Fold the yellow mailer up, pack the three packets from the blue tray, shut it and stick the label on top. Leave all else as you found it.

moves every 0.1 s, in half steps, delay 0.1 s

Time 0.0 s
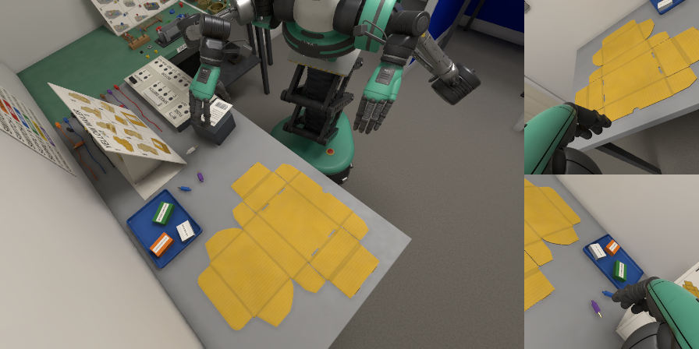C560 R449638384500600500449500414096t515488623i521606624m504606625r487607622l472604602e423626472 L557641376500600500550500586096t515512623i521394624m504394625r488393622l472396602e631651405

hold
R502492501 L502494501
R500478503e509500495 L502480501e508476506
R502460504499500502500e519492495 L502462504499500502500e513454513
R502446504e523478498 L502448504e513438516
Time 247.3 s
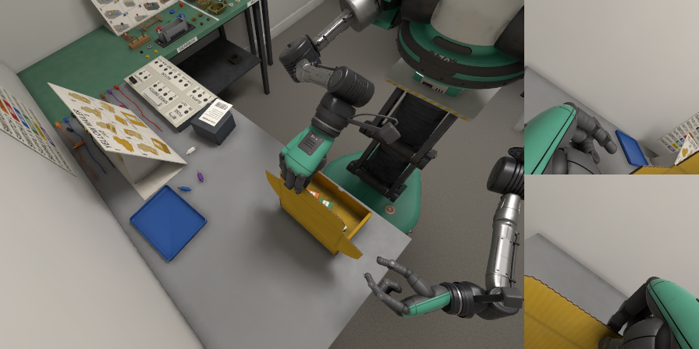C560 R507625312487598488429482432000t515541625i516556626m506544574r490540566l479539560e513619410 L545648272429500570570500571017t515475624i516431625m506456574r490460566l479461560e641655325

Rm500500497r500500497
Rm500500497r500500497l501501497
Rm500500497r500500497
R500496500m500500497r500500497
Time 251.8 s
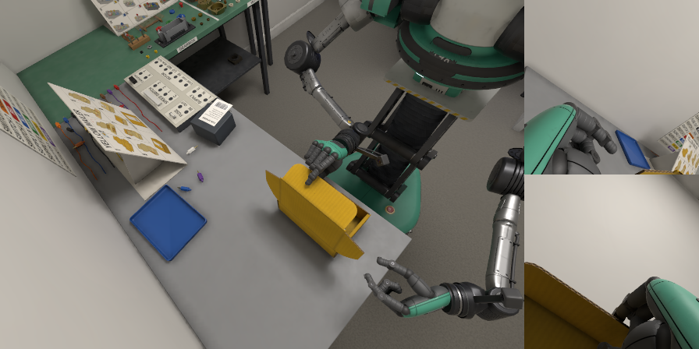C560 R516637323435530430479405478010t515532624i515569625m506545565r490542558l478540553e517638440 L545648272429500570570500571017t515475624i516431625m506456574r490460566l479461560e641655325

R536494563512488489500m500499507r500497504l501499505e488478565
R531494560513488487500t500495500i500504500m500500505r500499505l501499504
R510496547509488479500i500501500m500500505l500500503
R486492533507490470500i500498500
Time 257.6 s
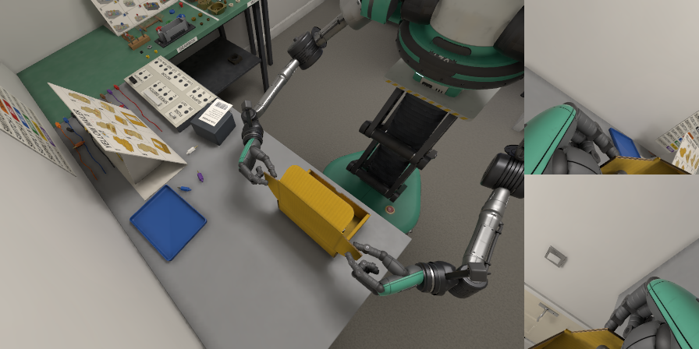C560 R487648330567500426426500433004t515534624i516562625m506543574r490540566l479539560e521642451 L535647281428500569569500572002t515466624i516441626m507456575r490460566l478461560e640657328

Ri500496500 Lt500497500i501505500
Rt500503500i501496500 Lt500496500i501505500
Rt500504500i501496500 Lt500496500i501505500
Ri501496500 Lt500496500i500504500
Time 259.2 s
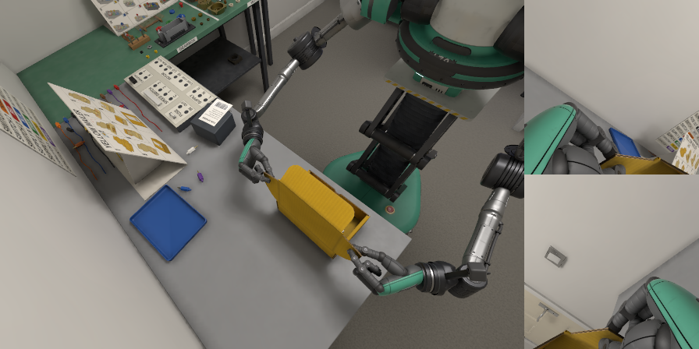C560 R487648330567500426426500433000t515541624i516553625m506543568r491540560l479540554e521642451 L535647281428500569569500572000t516461624i518448625m507456566r491460559l479461553e640657328

Rm500500497r500501497l500500498 Lr499499498
R499500504
Rt503518493m500500497l500501499 Lt502482493m500499498r499499499l500499499
hold
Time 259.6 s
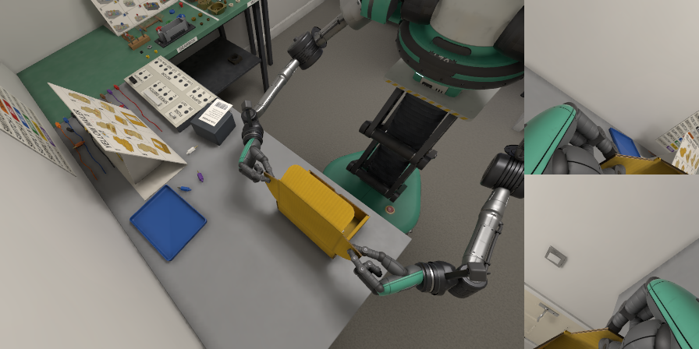C560 R487648331567500426426500433000t515541624i516553625m506544565r491541557l479540552e521642451 L535647281428500569569500572000t516460624i518448625m507456564r490459556l478460551e640657328

Rm500501498r499501499l500501499 L501498498
Lr500498499l500499500
Le512496489
Rr500502499l500501500 Le533488470
L503500497e547480459
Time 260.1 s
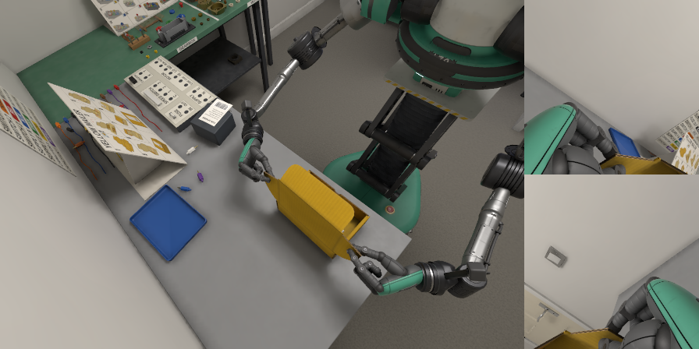C560 R487648331567500426426500433000t515541624i516553625m506545563r490542556l478541551e521642451 L535647281428500569569500572000t516460624i518448625m507455562r490457556l478458551e643656326

Le550474453
L504500495e545470455
Le540466455
L504500495500498500500e536464457
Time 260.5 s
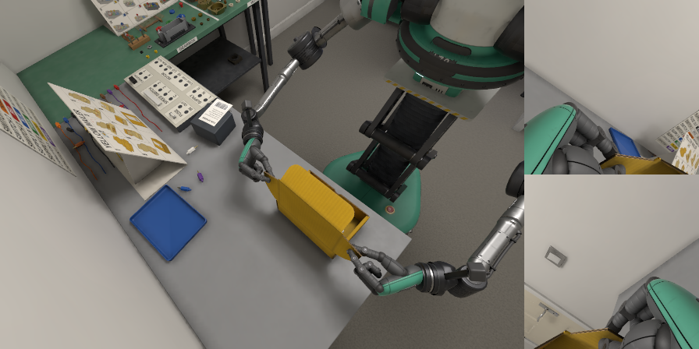C560 R487648331567500426426500433000t515541624i516553625m506545563r490543556l478542551e521642451 L535647281428500570570500572000t516460624i518448625m507455562r490457556l478458551e652650316

R500500503500506500500 L505502497500490500500e539474472
R503498505500522500500 L509502502500476500500t503482493e547492497
R508498509500534500500 L512502507500466500500
R511498512500540500500 L515502510500462500500
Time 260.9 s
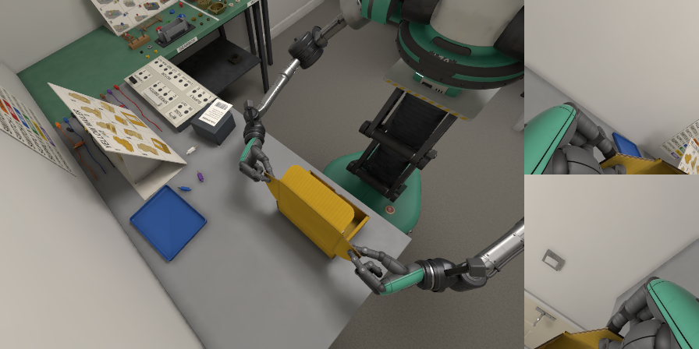C560 R487648331559500420420500441000t515541624i516553625m506545563r490543556l478542551e523643456 L535647282421500561561500579000t516460624i518448625m507455562r490457556l478458551e661647315

R514498511498540499500 L512502510500460500500
R515500510498540499500 L511500512500460500500
R515500510500540500500 L511500515499460502500
R516500508500540500500 L512500517499460502500e522472479
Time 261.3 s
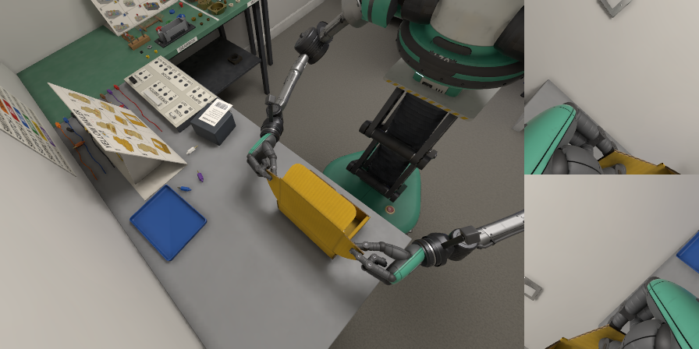C560 R489648332534500406406500466000t515541624i516553625m506545563r490543556l478542551e529646464 L536647283407500537537500593000t516460624i518448625m507455562r490457556l478458551e670643313

R519498505498540499500 L510500519502460501500e507492495
R520498504498538499500e540532492 L507502519500460500500
R522500502500538500500e547538484 L504502524500460500500
R523500501500540500500e551542472 L501500527500460500500
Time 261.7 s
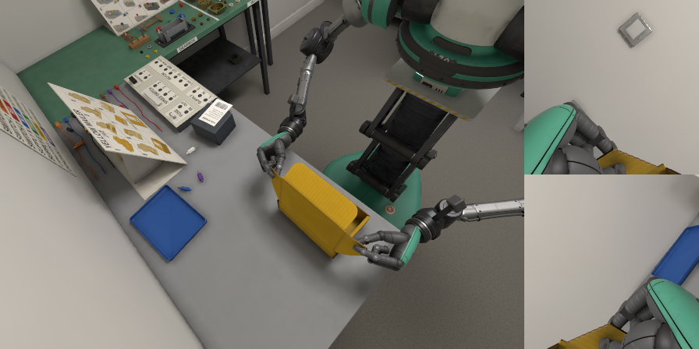C560 R492648334507500400400500493000t515541624i516554625m506545563r490543556l478542551e536651463 L538647286400500509509500600000t516459624i518447625m507455562r490457556l478458551e670644314

R525500498497540500500e555542462 L498500527500462500500
R527498496497540500500e560542453 L494500529500462500500
R528498492500540500500 L491500529499462502500
R526498488500540500500 L487498531499462502500t502486494
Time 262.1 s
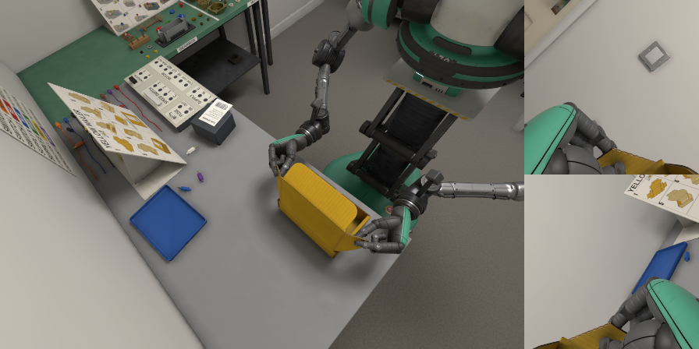C560 R495648334478500402402500522000t515542623i516554626m506545563r490543556l478542551e547659455 L539647289402501481481500598000t516458623i518446626m507455562r490457556l478458551e662653323

R526500485500534500500 L486498530499466502500
R525500482500524500500 L484498528500476500500
R524498481499512502500 L482498524500486500500
R521498478499504502500 L481498520
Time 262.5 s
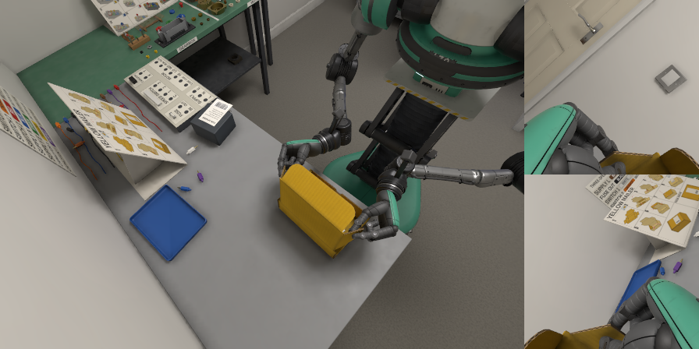C560 R499648333457500410410500543000t515543623i516555626m506545563r490543556l478542551e556663445 L537647294408501460460500592000t517459623i518446626m507455562r490457556l478458551e652659331

R515498482 L484498516
R511498486 L488500511
L492500506
hold
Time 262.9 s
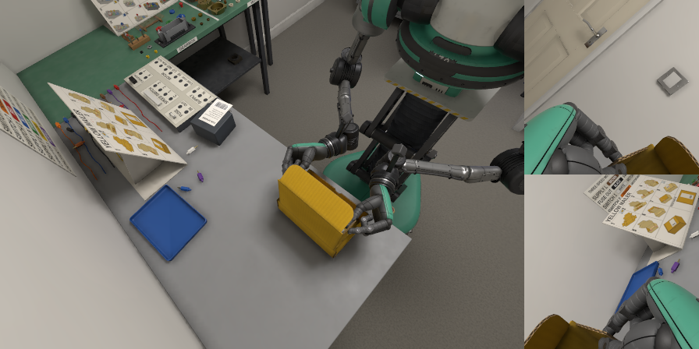C560 R501648331455500411411500545000t515542624i516555626m506545563r490543556l478542551e557663443 L535647295409500458458500591000t517460624i518446626m507455562r490457556l478458551e649659332

hold
R518508507503496497500 L509510518501502498500
R532518518504496495500 L521520531505502497500
R536522522506496492500 L526524534508504494500e528502507
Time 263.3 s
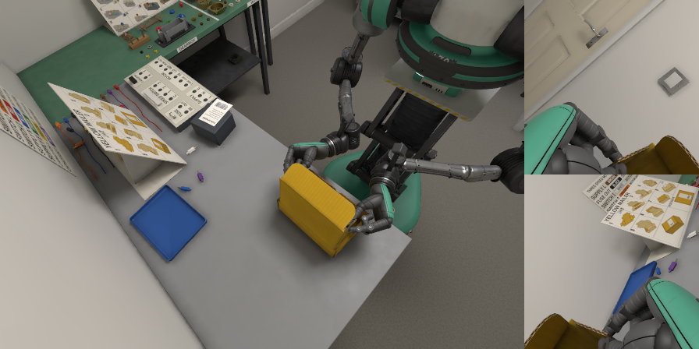C560 R504649333455502411411501545000t515541624i516555626m506545563r490543556l478542551e559663446 L538649298410502457457499590000t517460624i518446626m507455562r490457556l478458551e652660334

R530524517508496491500 L520526529508504491500
R525528513510498490500 L516530524509504489500
R523532514510498490500 L516534524512502489500
R521536512512496489500 L515538523512502489500
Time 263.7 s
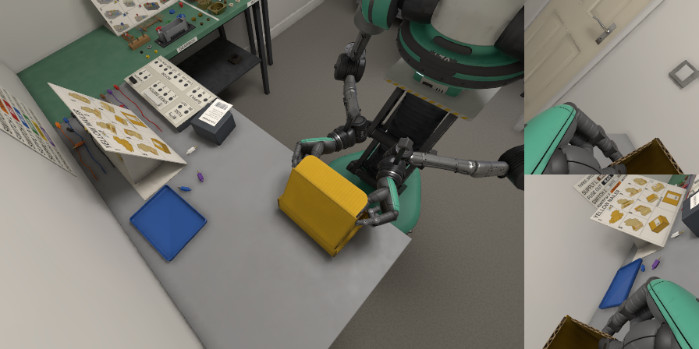C560 R509655338455510411411504545000t515542624i517555626m506545563r490543556l478542551e562664451 L543654303410510458458496590000t517460624i518446626m507455562r490457556l478458551e657660336

R519538511510496488500 L510538519510504488500
R518540507510496488500 L510542516510504488500
R515540504512496489500 L507540514512502489500
R512538502510498490500t505517493 L504538511510502490500
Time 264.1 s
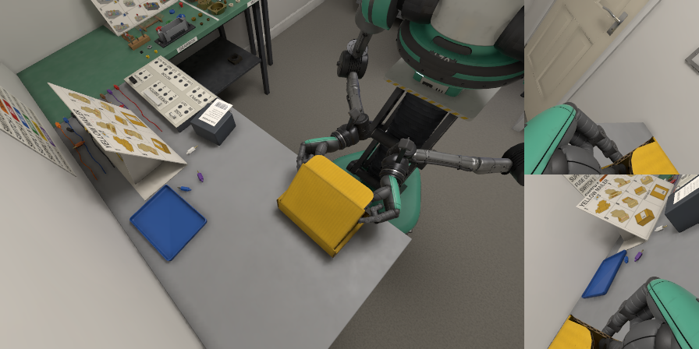C560 R512662341457520412411507545000t514541624i517554626m506545563r490543556l478542551e565663454 L546662306411520459457493590000t516460624i518447625m507455562r490457556l478458551e660661338

R507534501508498491500 L502534507509502492500
R505524497505496494500 L499522504505502494500
L496510502t503482493i502520491
R502504494
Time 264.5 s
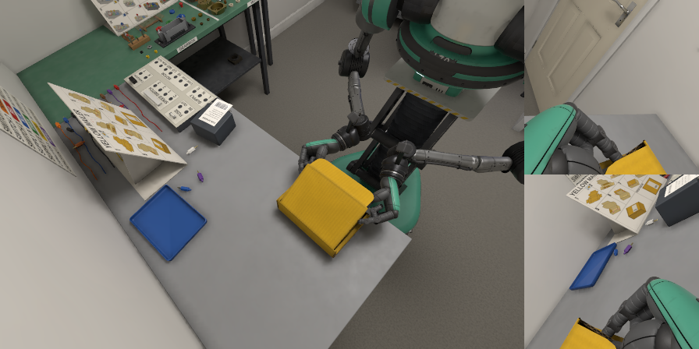C560 R513667342458524413411509545000t514541624i517554625m506545563r490543556l478542551e566663455 L547666307412525460457491590000t516461624i518447625m507455562r490457556l478458551e660661339

R502502494501498498500
hold
Li504518492
Rt504514495i502485494
R500498497t502505498i501495498
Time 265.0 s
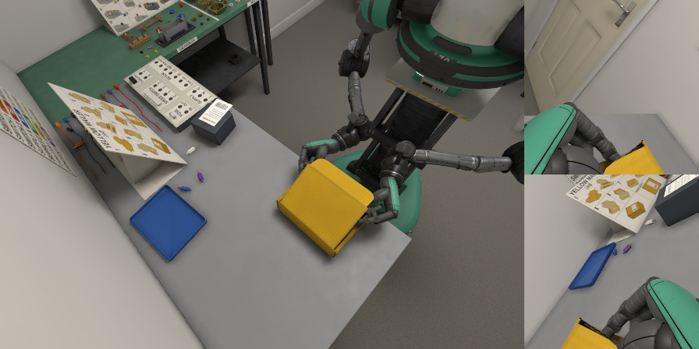C560 R513667342458525413411509546000t514541624i517554625m506545563r490543556l478542551e566663455 L547666307412525460457491590000t516461624i516448625m507455562r490457556l478458551e660661339

R496496499t500499500i500501500
Rt500499500i500501500
R500498500t500499500i500502500
R511496512t501498500i500502500e497496516
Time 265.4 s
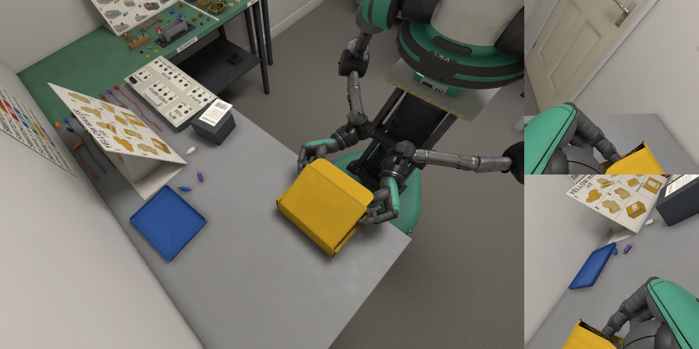C560 R512667342458525413411509545000t514539624i516556626m506545563r490543556l478542551e566663456 L547666307412525460457491590000t516461624i516448625m507455562r490457556l478458551e660661339

R522496523t501494500i500505500m500500502r500499501l500499501e503494528
R529496531i499505500m500498504r500499502l500500503
R524496533500498500500m500499507r500498506l500499504
R505496535498492499500i499502500m500500504r500499504l501498506
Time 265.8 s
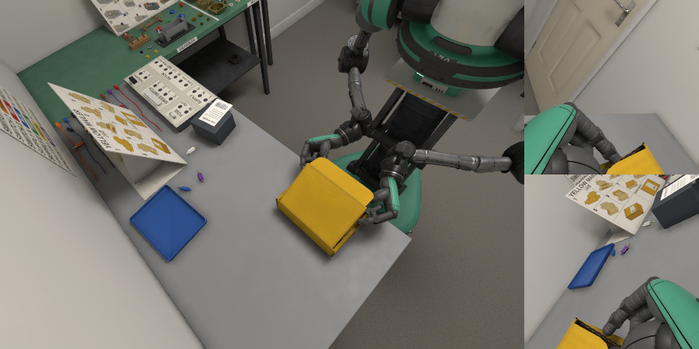C560 R517666348459525412411509544004t515533624i516561626m506543566r490542557l478542553e567662462 L547667307412525460457491590000t515461624i517448625m507455562r490457556l478458551e660661339

R482496537497486497500m500500503r500498507
R470496540494482498500i500499500m500500502r500499505l500499502
R468496539496480499500t500497500i499502500m500500502l500500502
R473494530502474501500t500492500i499507500m500500502r500500502
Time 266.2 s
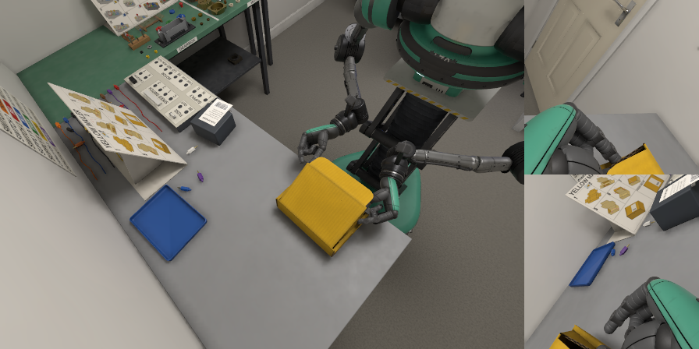C560 R514665355469523408407512535005t515533624i516562626m506543570r490540565l478540558e560655476 L547667307412525461457491590000t515461624i517448625m507455562r490457556l478458551e660661339

R475490518505468504500t500487500i499513500m500500502
R478486511506464505500t500483500i500517500m500500502
R478486508506464505500t500484500i500516500m500500502l501499501
R479486506506464508500m500500502
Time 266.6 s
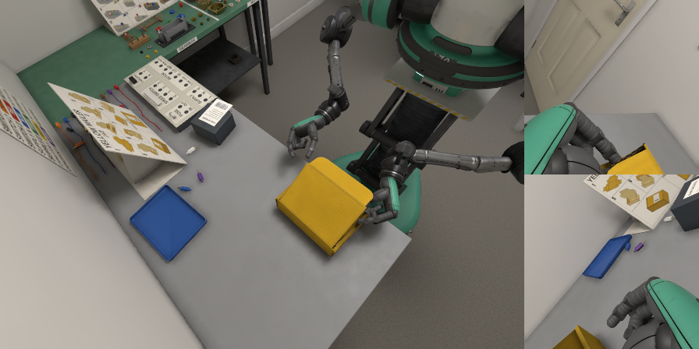C560 R509663359490525404401509513027t515518624i515577626m506543573r490540566l478540559e546643486 L547667307412525461457491590000t515461624i517448625m507455562r490457556l478458551e660661339

R478484505506462508500
R479482503506462505500
R480482499506464505500
R483480496508464506500
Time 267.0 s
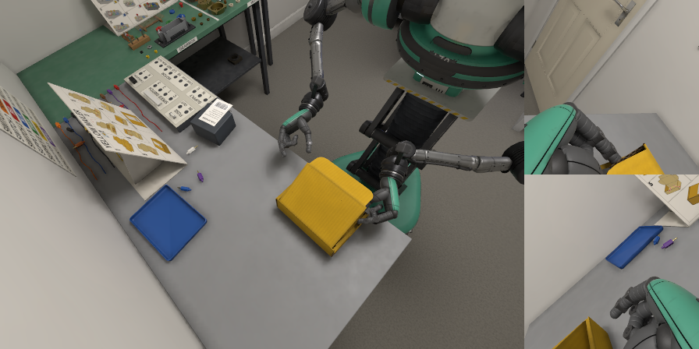C560 R506660360514529405401504486039t515510624i515584626m506543574r490540566l479539560e532628490 L547667307412525461457491590000t515461624i517448625m507455562r490457556l478458551e660661339

R482480493508462506500e441426496
R482480493508462506500e446430489
R485480493506464505500e456442484
R486480491506464505500
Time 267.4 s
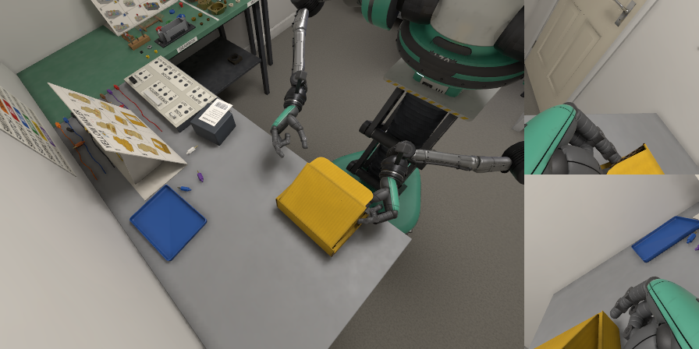C560 R503656359537535414408501461039t515510624i515584626m506543574r490540566l479539560e522614488 L547667307412525461457491590000t515461624i517448625m507455562r490457556l478458551e660661339

R486480489508464506500
R486480489506464508500
R489478488508466506500e481496476
R503478484512478510500e483490480
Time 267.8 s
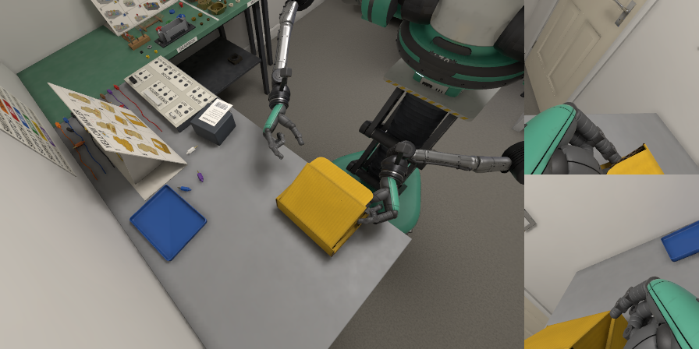C560 R501652357556540428421499438039t515510624i515584626m506543574r490540566l479539560e516609483 L547667307412525461457491590000t515461624i517448625m507455562r490457556l478458551e660661339

R514476480518492515500e483474486
R521472478520498519500 Lt503481492
R523474478519500521500
R525478476519502521500
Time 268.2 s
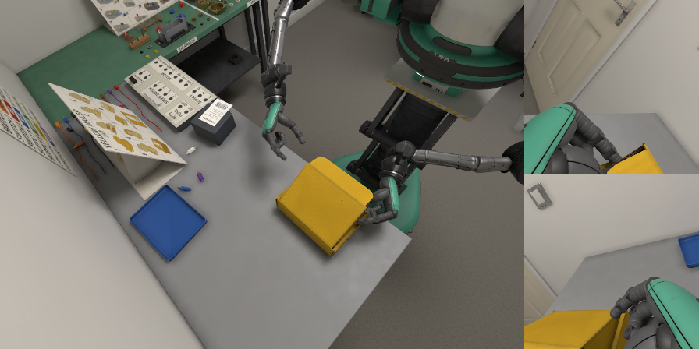C560 R504648353557553437426500432039t515510624i515584626m506543574r490540566l479539560e513605481 L547667307412525461457491590000t515461624i517448625m507455562r490457556l478458551e660661339

R526478472519502521500
R528478466524502525500
R535478461527502527500
R539480459527502527500
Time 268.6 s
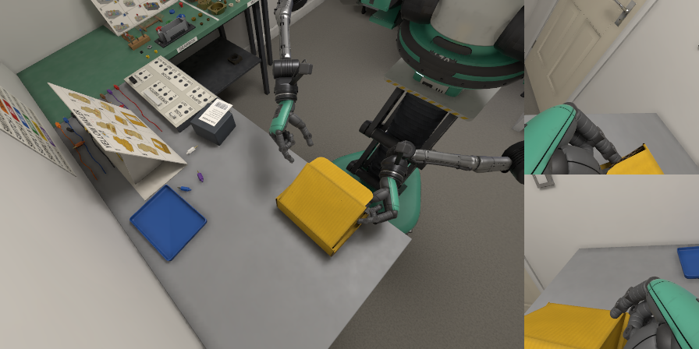C560 R510643347546572448426498432039t515510624i515584626m506543574r490540566l479539560e509607472 L547667307412525461457491590000t515461624i517448625m507455562r490457556l478458551e660661339

R540484458527500527500e473520420
R541490456528500529500e473516407
R543492458527500530500
R543494458528500529500
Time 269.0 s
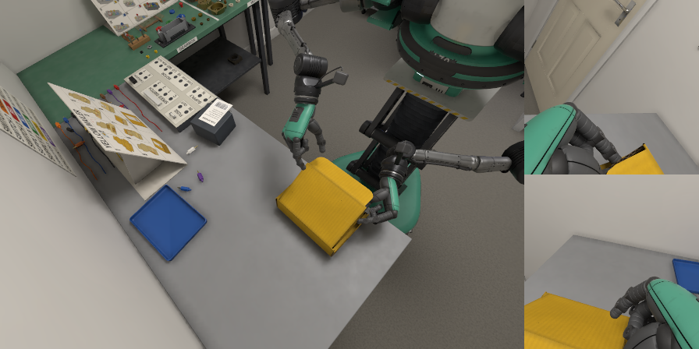C560 R518641339529588464427496432039t515510624i515584626m506543574r490540566l479539560e504611454 L547667307412525461457491590000t515461624i517448625m507455562r490457556l478458551e660661339

R543498458528500529500
R544500456528500529500
R546502457527500527500
R546502457527500527500e514472382
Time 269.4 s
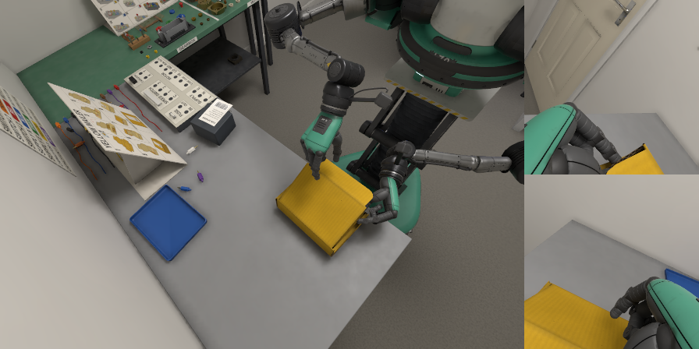C560 R527641330510598482428495431039t515510624i515584626m506543574r490540566l479539560e503611430 L547667307412525461457491590000t515461624i517448625m507455562r490457556l478458551e660661339

R539504462524500525500e517466398
R522502479516500516500
hold
R499498502 Lt503480492i503516493
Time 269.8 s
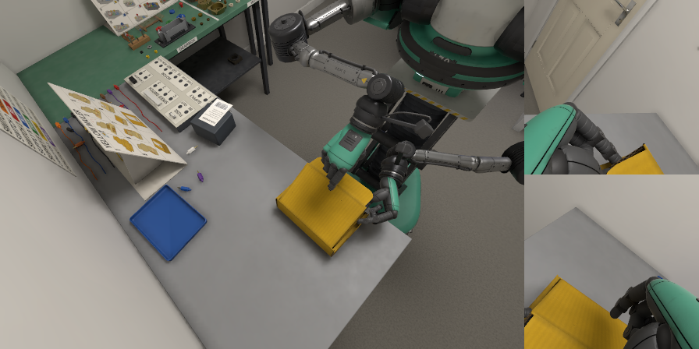C560 R533642325496600497428495430039t515510624i515584626m506543574r490540566l479539560e506606416 L547667307411525461458491590000t515461624i517448625m507455562r490457556l478458551e660661339

hold
hold
hold
R500500497
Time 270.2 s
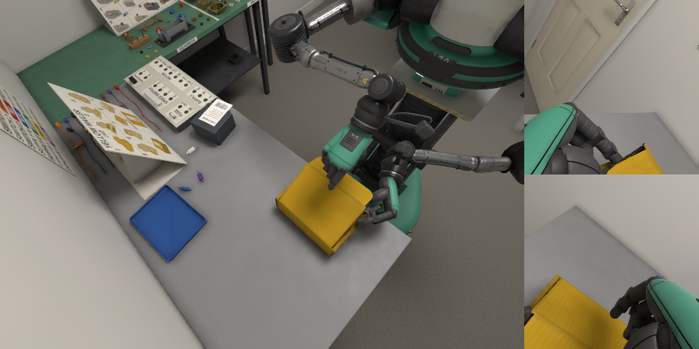C560 R533642325496600496428495430039t515510624i515584626m506543574r490540566l479539560e506606416 L547667307411525461458491590000t515461624i518448625m507455562r490457556l478458551e660661339

R500502497
hold
hold
hold
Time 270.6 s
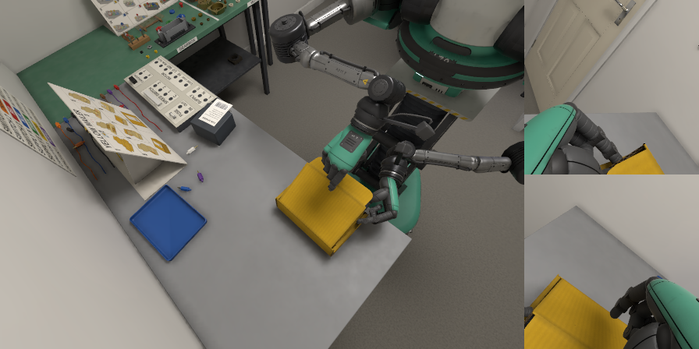C560 R533642325496600496428495430039t515510624i515584626m506543574r490540566l479539560e506606416 L547667307411525461458491590000t515461624i518448625m507455562r490457556l478458551e660661339

R506516492505502494500
R513532485511502486500
R517542480516502484500
R515542482514502486500
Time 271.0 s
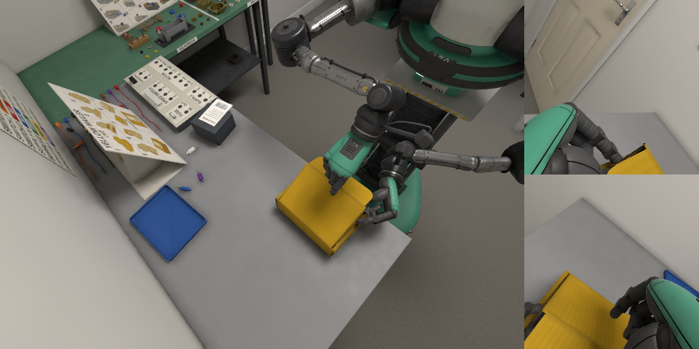C560 R535648322504600503428505431039t515510624i515584626m506543574r490540566l479539560e508609412 L547667307411525461458491590000t515461624i518448625m507455562r490457556l478458551e660661339

R512538489
R505530497499500502500 Lt503485494i501513495
R499518502 L503498497t501495498i500504498
R499506502 L504496495t500501500i500499500
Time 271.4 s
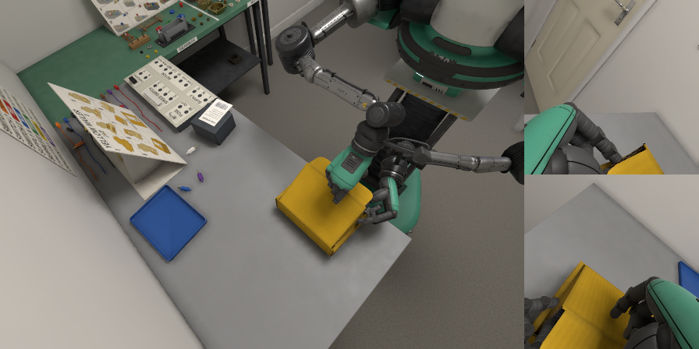C560 R537654321505600506427508432039t515510624i515584626m506543574r490540566l479539560e510612410 L547667307411525461458491590000t515462624i517448625m507455562r490457556l478458551e661661339

R500500500 L504496495t500501500
L506496499t500501500i500498500
L515496510t500501500i500497500
L526496522t501504500i500493500m500500502r500501501l500501501e524494499
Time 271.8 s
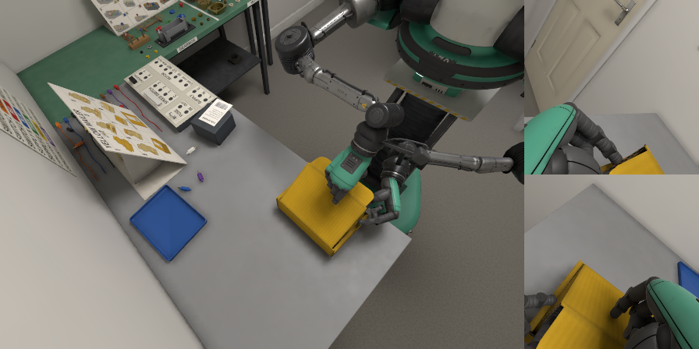C560 R537654321505600505427508432039t515510624i515584626m506543574r490540566l479539560e510612410 L548666307411525461458491590000t515465624i517446625m507455562r490457556l478458551e662661339

L532496527t500504499i499493500r500501502
L535496524502502501500t500504500m500500505r500502506l501502505
L537496502502508501500t500501500m500503506r500501504l501501503
L539496478502516504500m500501507r500502507l500500504
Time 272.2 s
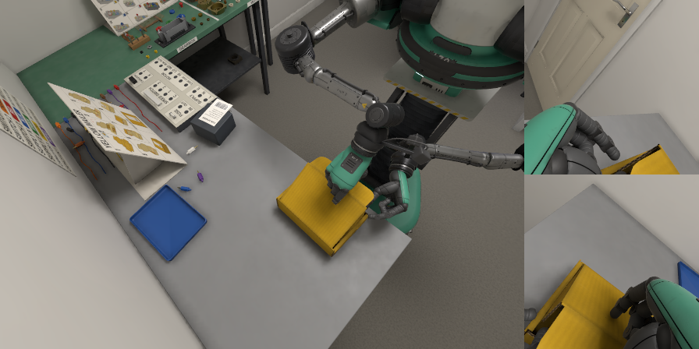C560 R537654321505600505427508432039t515510624i515584626m506543574r490540566l479539560e510612410 L556665311410525463460490591006t515469624i516439625m507456567r490459560l478460555e670658338

L539496465502520504500i499499500r500501505l501501504
L538496464502522504500t500503500i499496500m499499504l501501504
L528500466500528500500t500509500i499490500r500500502
Rt501500500 L516504469497532497500t499514500i499486500m500500502
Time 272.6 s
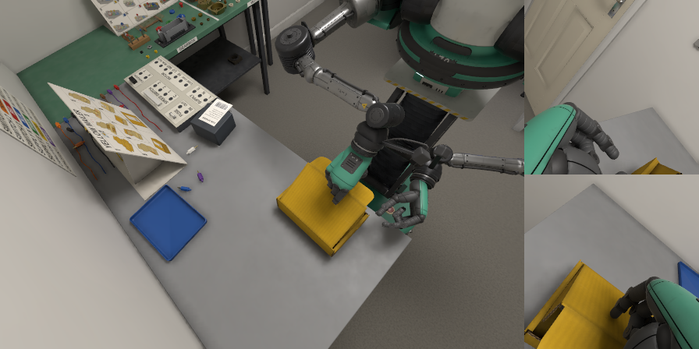C560 R537654321505600505427508432039t515510624i515584626m506543574r490540566l479539560e510612410 L562665305405523479476489597010t515471624i516435625m506457573r490460565l479461559e684647327

L508506468495536496500t500517500i500483500l500500501
L504506467494536495500t500518500i500482500m500500501
L501506467494536495500t500519500i500482500
L498506467494536495500t500519500i500482500
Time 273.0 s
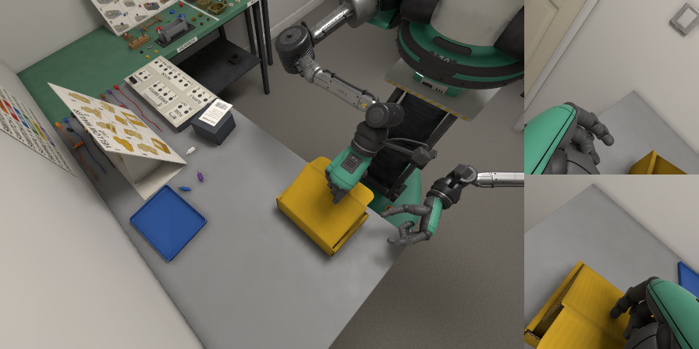C560 R537654321505600505427508432039t515510624i515584626m506543574r490540566l479539560e510612410 L563666300403526504502493600042t515492625i515414625m506457574r490460566l479461560e690634317

L497504466494538495500t500518499i500483499
L496504468494538495500t500514498i500487498
L491504470494536495500
Rt499500500 L490502471494536495500
